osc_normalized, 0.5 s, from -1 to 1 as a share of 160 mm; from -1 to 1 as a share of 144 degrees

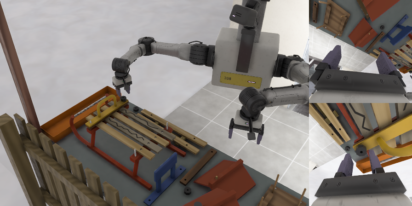R 235 -611 248, 1 1 -100, 74 -67 0, 44. L 599 63 436, 0 0 -100, 0 -100 0, 94. Base. Camera 1547 32 1298, -74 -26 -62, -32 95 -2

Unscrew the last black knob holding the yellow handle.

[-0.018, -0.032, -0.001, -0.002, 0.000, -0.014, 0.06, 0.000, 0.000, 0.000, 0.000, 0.000, 0.000, -1.00, 0.000, 0.000, 0.000]
